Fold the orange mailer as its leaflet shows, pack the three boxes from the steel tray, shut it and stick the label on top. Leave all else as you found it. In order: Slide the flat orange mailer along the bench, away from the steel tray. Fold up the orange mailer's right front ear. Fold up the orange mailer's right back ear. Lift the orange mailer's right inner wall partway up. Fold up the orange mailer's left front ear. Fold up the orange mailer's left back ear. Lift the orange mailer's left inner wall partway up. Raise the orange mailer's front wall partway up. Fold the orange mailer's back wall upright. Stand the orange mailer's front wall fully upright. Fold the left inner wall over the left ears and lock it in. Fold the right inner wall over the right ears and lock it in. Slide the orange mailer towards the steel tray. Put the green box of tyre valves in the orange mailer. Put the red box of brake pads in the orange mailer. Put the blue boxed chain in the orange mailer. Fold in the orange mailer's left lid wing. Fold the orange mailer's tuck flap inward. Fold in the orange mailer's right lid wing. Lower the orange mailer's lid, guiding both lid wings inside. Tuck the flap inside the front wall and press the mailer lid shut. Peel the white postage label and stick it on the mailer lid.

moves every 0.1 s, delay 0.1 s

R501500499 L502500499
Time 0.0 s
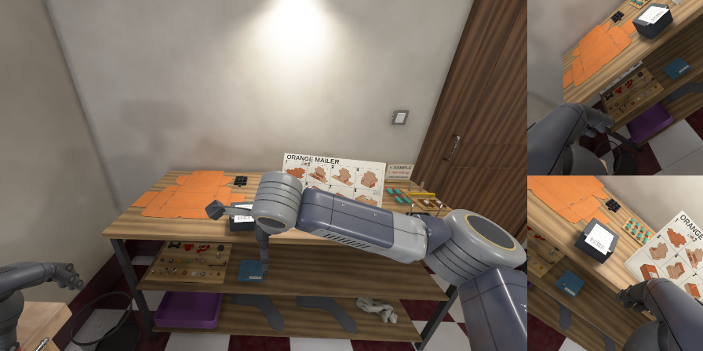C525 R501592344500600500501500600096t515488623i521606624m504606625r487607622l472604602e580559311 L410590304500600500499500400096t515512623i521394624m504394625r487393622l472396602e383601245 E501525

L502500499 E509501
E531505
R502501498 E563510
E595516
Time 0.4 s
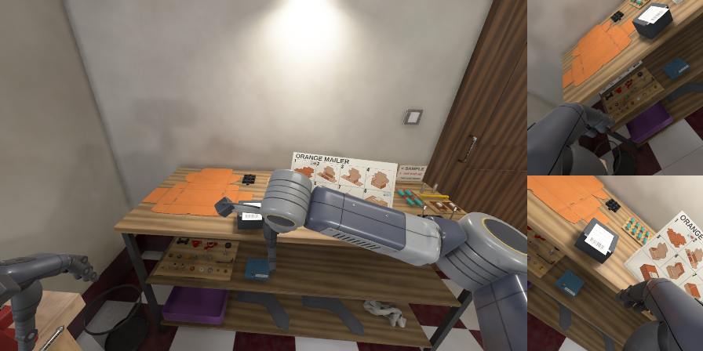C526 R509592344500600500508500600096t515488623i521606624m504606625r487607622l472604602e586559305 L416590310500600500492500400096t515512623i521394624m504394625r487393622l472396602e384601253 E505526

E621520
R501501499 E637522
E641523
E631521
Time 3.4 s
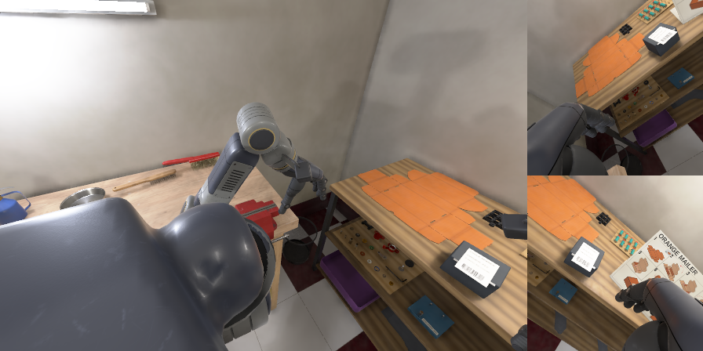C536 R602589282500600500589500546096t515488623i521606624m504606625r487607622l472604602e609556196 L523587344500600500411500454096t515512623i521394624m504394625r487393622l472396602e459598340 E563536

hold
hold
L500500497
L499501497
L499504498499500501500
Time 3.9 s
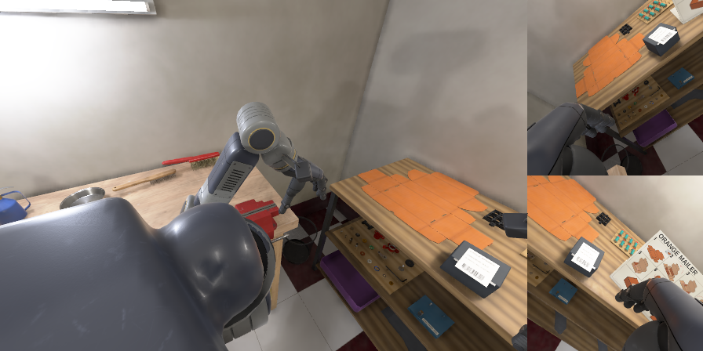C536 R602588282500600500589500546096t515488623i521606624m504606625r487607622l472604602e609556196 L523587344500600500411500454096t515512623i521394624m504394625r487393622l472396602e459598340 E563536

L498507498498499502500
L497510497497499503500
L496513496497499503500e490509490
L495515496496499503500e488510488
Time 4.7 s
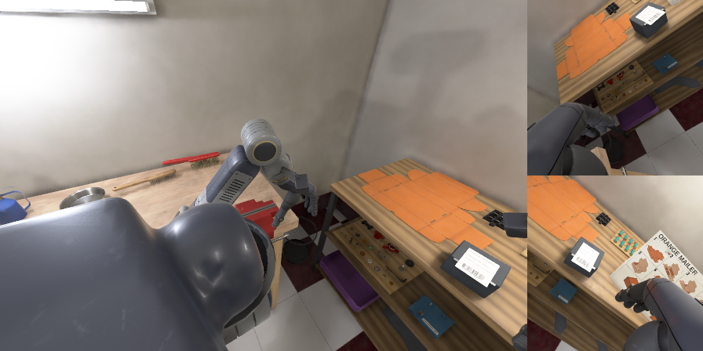C536 R602588282500600500589500546096t515488623i521606624m504606625r487607622l472604602e609555196 L519599342490599488413485454096t515512623i521394624m504394625r487393622l472396602e454603335 E563536

L492527489491499506500e488514481
L492529487491500506500e488514480
L491530484490500506500e489515478
L491530481489500505500e490515476
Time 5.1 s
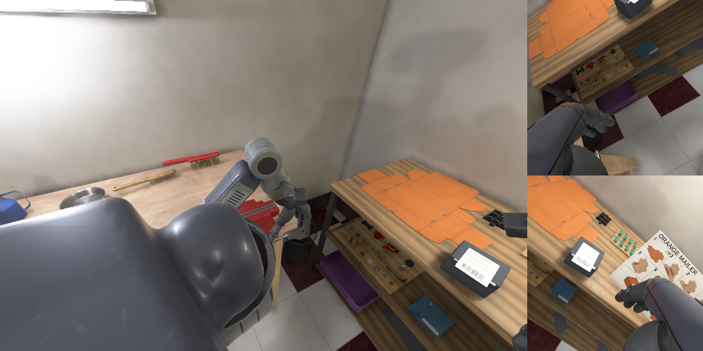C536 R602588282500600500589500546096t515488623i521606624m504606625r487607622l472604602e609556196 L515612337482595474415471456096t515512623i521394624m504394625r487393622l472396602e450608328 E563536

L492531478489501505500e490515475
L494531474488502505500e491514475
L495530471487502504500e493514474
L496529469487502503500e494515473
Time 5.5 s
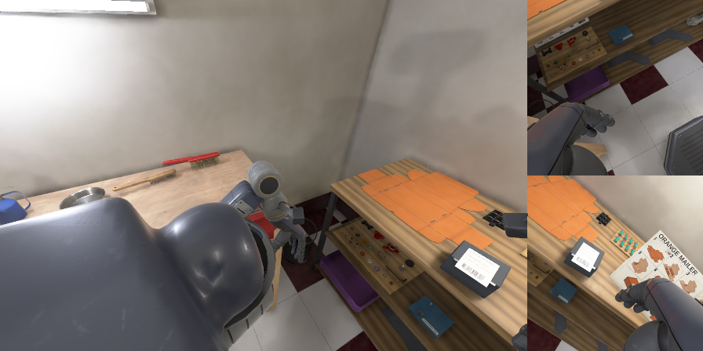C536 R602588282500600500589500546096t515488623i521606624m504606625r487607622l472604602e609556196 L512625326474587457417457464096t515512623i521394624m504394625r487393622l472396602e446615318 E563536

L499528466487503502500e496515473
L501525463486504501500e499514472
L503522460486504500500e501513472
L506519457486505499500
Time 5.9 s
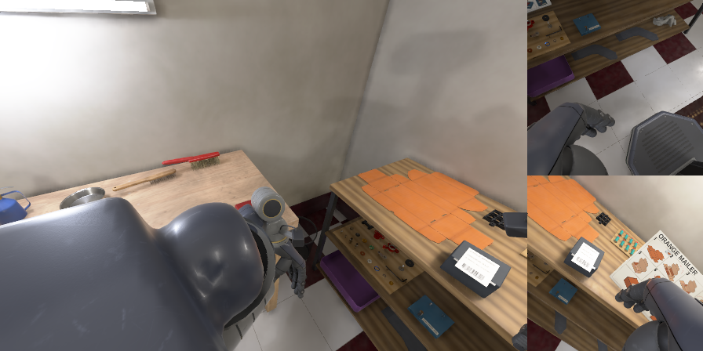C536 R602588282500600500589500546096t515488623i521606624m504606625r487607622l472604602e609556196 L511637310469575441417449478096t515512623i521394624m504394625r487393622l472396602e446622306 E563536

L509516456486506498500
L512512456487506496500e509513474
L515508456488507494500e512513474
L518504455488508493500e515512476
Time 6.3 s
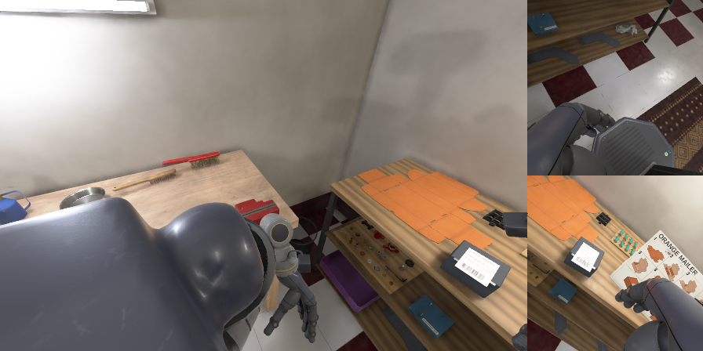C536 R602588282500600500589500546096t515488623i521606624m504606625r487607622l472604602e609555197 L516642291467563430413450497096t515512623i521394624m504394625r487393622l472396602e448628293 E563536

L520500456489508493500e517512478
L522495458490508491500e520512479
L523492460491508490500e522511481
L524489462493509489500e525511483
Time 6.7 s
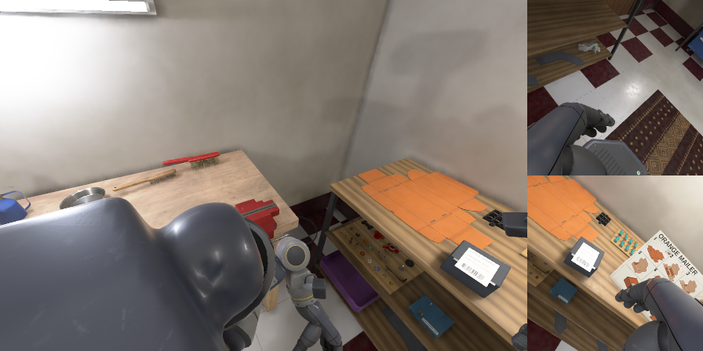C536 R602588282500600500589500546096t515488623i521606624m504606625r487607622l472604602e609556197 L525641273465555424409463516096t515512623i521394624m504394625r487393622l472396602e456633284 E563536

L524485465494509488500e527510485
L524483468496509487500e528509488
L523482471498510486500e529507491
L522481475499510486500e530506494
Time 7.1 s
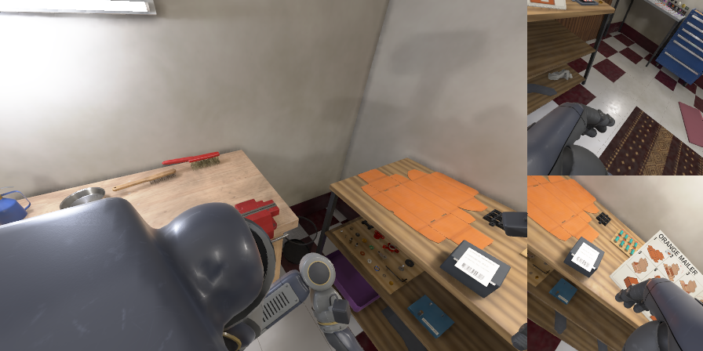C536 R602588283500600500589500546096t515488623i521606624m504606625r487607622l472604602e609555197 L536634258464556425407482532096t515512623i521394624m504394625r487393622l472396602e467637278 E563536

L521481478501509486500e530505498
L519481480502509486500e529504502
L517482483504510486500e528502505
L515484485506509487500e527501508
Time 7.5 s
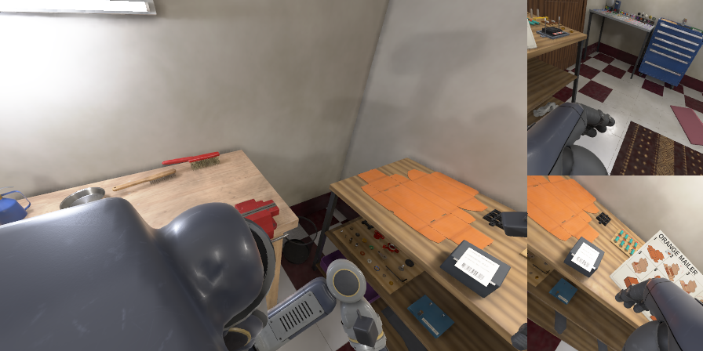C536 R602588283500600500589500546096t515488623i521606624m504606625r487607622l472604602e609555197 L545625250466565432411501546096t515512623i521394624m504394625r487393622l472396602e481640278 E563536

L513486488507509488500e526500511
L511489490508509488500e524499514
L510492493509509488500e521497517
L508494495510508490500e519496519
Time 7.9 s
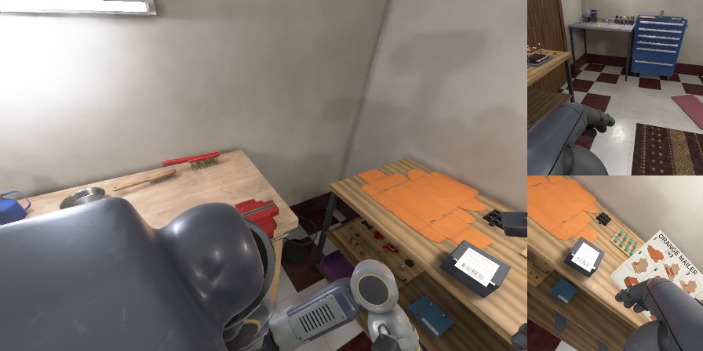C536 R602588283500600500589500546096t515488623i521606624m504606625r487607622l472604602e609555197 L551620246471578445419511558096t515512623i521394624m504394625r487393622l472396602e494640283 E563536

L506497497511508491500e517495520
L505500499512507491500e514495522
L504503502513507492500e512494523
L502505504513507494500e509493523
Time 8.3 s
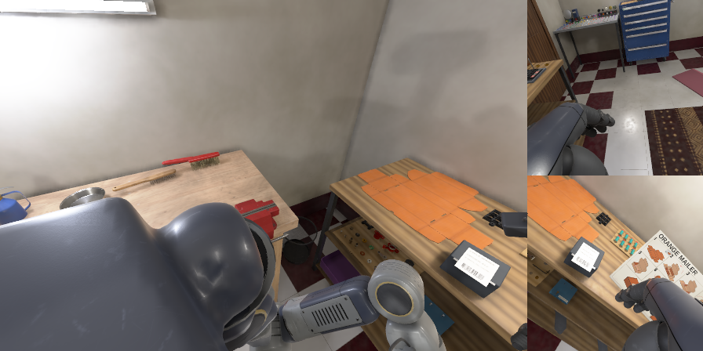C536 R602588283500600500589500546096t515488623i521606624m504606625r487607622l472604602e609555197 L554619247477590463429510569096t515512623i521394624m504394625r487393622l472396602e503637292 E563536

L501508505513506495500e506492524
L500510507513506496500e504492524
L499511509513506497500e502491524
L499512510513505498500e499491523
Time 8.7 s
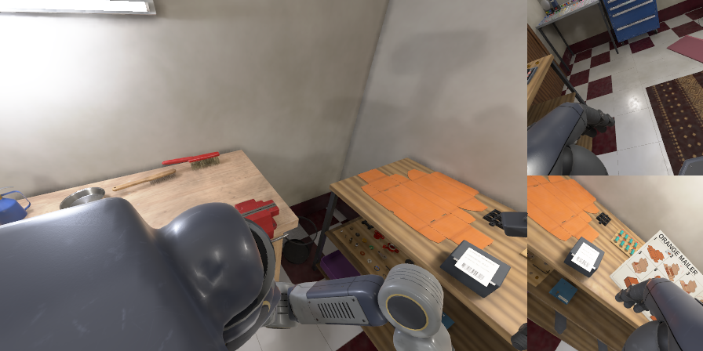C536 R602588283500600500589500546096t515488623i521606624m504606625r487607622l472604602e609555197 L555623251481597484436500577096t515512623i521394624m504394625r487393622l472396602e508633303 E563536

L498513511512505499500e497491522
L497513512512504499500e495491522
L496513512512504500500e494491521
L495513512511504501500e493491519
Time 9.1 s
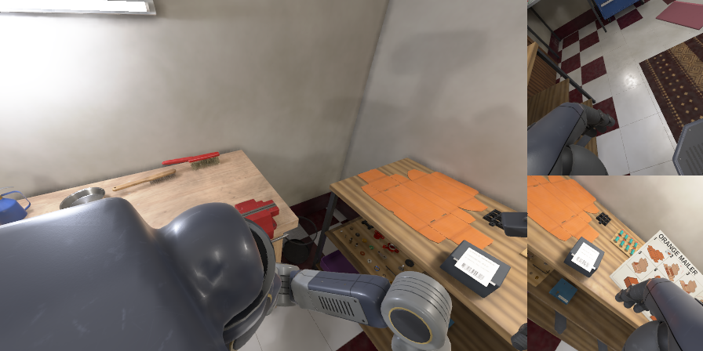C536 R602588282500600500589500546096t515488623i521606624m504606625r487607622l472604602e609556197 L554629258482598504442486580096t515512623i521394624m504394625r487393622l472396602e510628313 E563536

L495512513510503501500e491492518
L495512513509503501500e490493517
L495511512508503501500e489493516
L495510511508502502500e489493514
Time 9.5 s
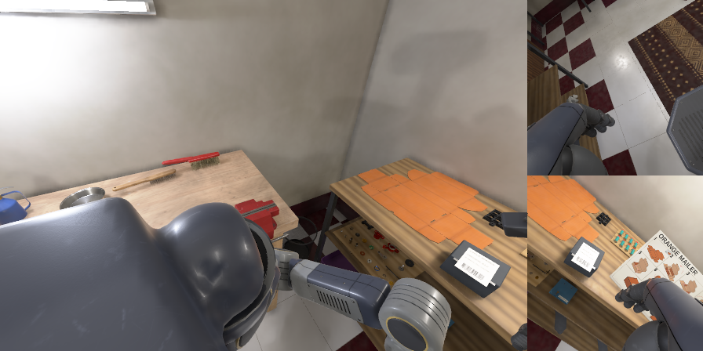C536 R602588282500600500589500546096t515488623i521606624m504606625r487607622l472604602e609555197 L551634265481596520446473580096t515512623i521394624m504394625r487393622l472396602e510624320 E563536

L495509510507501502500e489494512
L495508508506501502500e489496511
L495506507505502501500e489496510
L496505505504501501500e489497509
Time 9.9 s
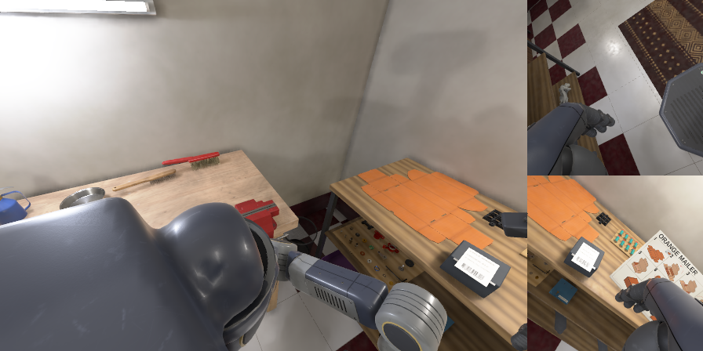C536 R602588282500600500589500546096t515488623i521606624m504606625r487607622l472604602e609556197 L549638270479593529449464578096t515512623i521394624m504394625r487393622l472396602e509621325 E563536

L498504503503501501500e489499508
L499503502e490499506
Le490500505
L499500499
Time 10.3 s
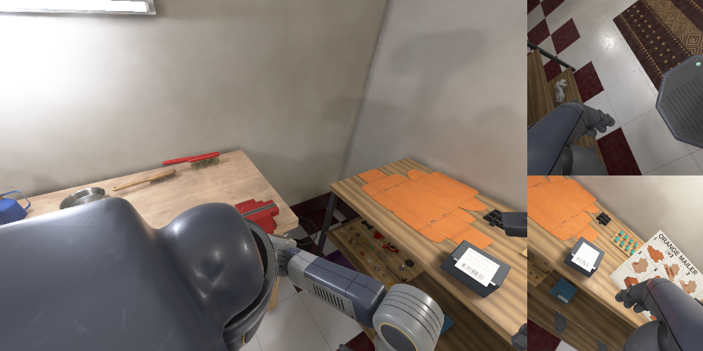C536 R602588282500600500589500546096t515488623i521606624m504606625r487607622l472604602e609555197 L548639273479592533450461577096t515512623i521394624m504394625r487393622l472396602e508619327 E563536

hold
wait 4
L500501497
L500501496
hold
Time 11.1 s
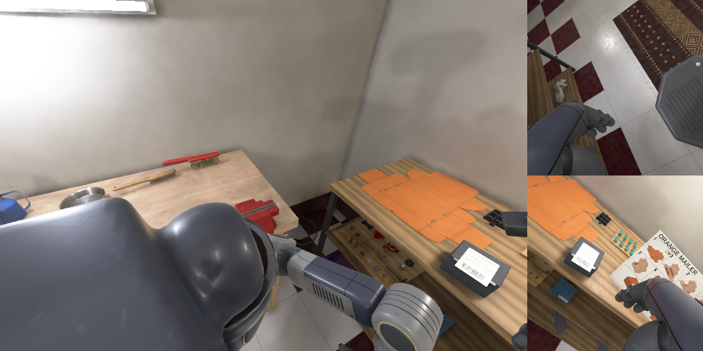C536 R602588282500600500589500546096t515488623i521606624m504606625r487607622l472604602e609555197 L548639272479592533450461577096t515512623i521394624m504394625r487393622l472396602e508619327 E563536

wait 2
Rm500497500
Ri498500500m500480498r500487501l500497502
Ri496500500m501453483r500460494l502476507
Ri495500500m502443459r502439468l506444494
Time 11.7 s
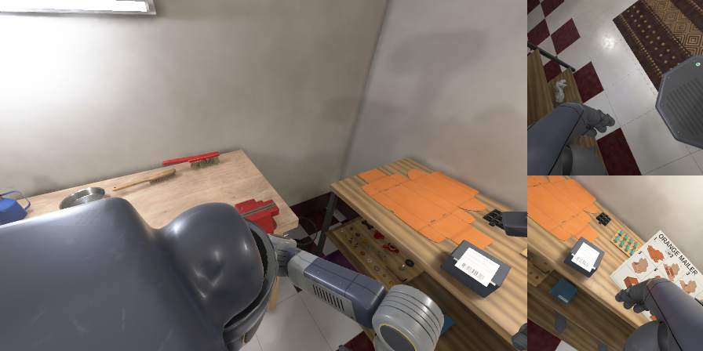C536 R602588282500600500589500546096t515488623i521606624m504601625r487604622l472604602e609555197 L548639272479592533450461577096t515512623i521394624m504394625r487393622l472396602e508619327 E563536

Ri496500500m502459454r503448451l507438465
Rm501483466r502474452l505460454
Rm501497485r501494472l502489463
Rl500500487
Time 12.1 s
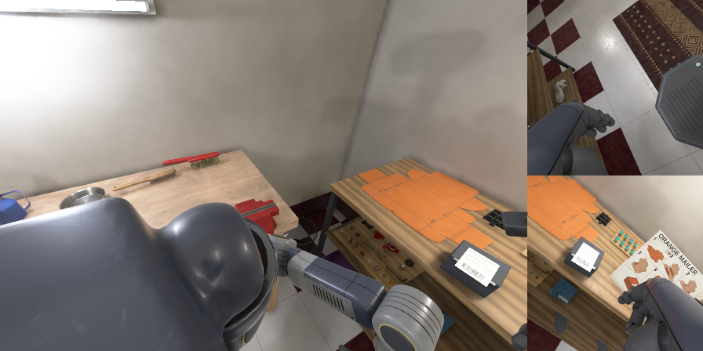C536 R602588282500600500589500546072t515488623i516605624m506544579r490540577l479538576e609555197 L548639272479592533450461577096t515512623i521394624m504394625r487393622l472396602e508619327 E563536

Rt500501500i500495501l500501494
R498505492501495499500t500510501i500485501
R495510484502487499500t500512502i500484498
R494513478502483499500t500514499i500487493
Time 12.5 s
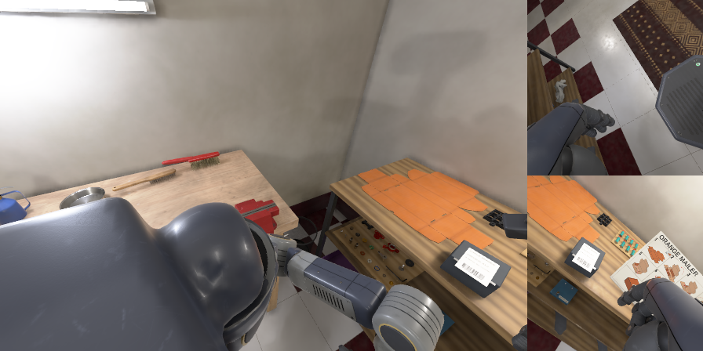C536 R601589281501600500587499548066t515490624i515599625m506544575r490540566l478539560e609556195 L548639272479592533450461577096t515512623i521394624m504394625r487393622l472396602e508619327 E563536

R493514477502482498500t500512494i501486483 L501500498t500499500i500501500m500502500r500502500l500501501
R493514478502483498500t500511489e500513474 L512498504499502499500t500490501i500510501m500510500r500510500l500507504e494489513
R493513479502483498500t501512484i500497492e498513473 L527496512497504497500t500493502i500504501m500502500r500507500l500504502e497481519
R494514479502482498500t501509491i500499498e496516473 L536495517495506496500t500497501i500502501m500501500r500504500e497485516
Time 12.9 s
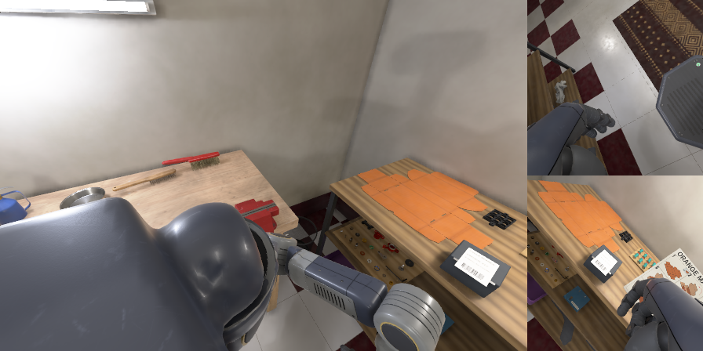C536 R599594273503600504572495569038t515508619i516578610m506544575r490540566l478539560e610564180 L550639273480592532451462578096t515509624i521397625m504397625r488396622l472397603e509617329 E563536

R494514479502482499500t500508500i501492497m500500498r500501498l501500499 L538494517494506496500t500498500i500502500m500501500r500503500l500503501
R494514478502483499500t499500499i500499498m500500499r500501500l501500500 L538494516494506496500t500482501i500511501m500507500
R494513477502483498500 L538494516495506496500t501465500i499519501m500511500
R494513477501482498500t500499495m500500501r500500501 L538494516495507495500t500501499i500500499m500503500
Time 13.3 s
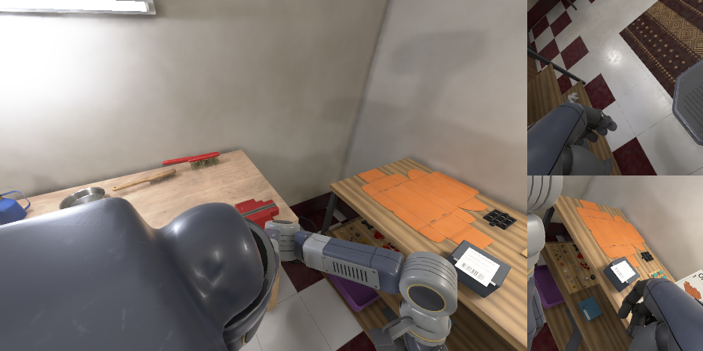C536 R596600264504600508551491586026t516517612i517573607m506544573r490540565l479539559e606573163 L566636281488596526457471585084t515501625i521404626m504401625r488403622l473406607e512611333 E563536

R494514478501482498500 L537494516495507495500i500494499
R494514478502482499500e484515477 L537495517495506496500
R494514478502482499500t500500499e483513478 L537495517495506496500
R494514478502482498500e483513482 L538494517494506495500
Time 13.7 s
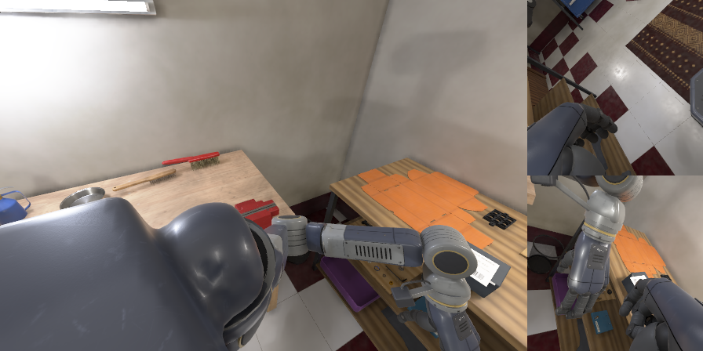C536 R593606256504599512525488596029t516516607i516578607m506544574r490540566l479539560e598582148 L584634288496598519464481591080t515500625i521405626m504404625r488403622l473407608e518607334 E563536

R494514478502482498500 L538494517494506495500t500501500
R494514478502483498500 L537495516495507496500
R494514478502483498500 L537495516495507496500
R494514477501482498500 L537495517495506495500
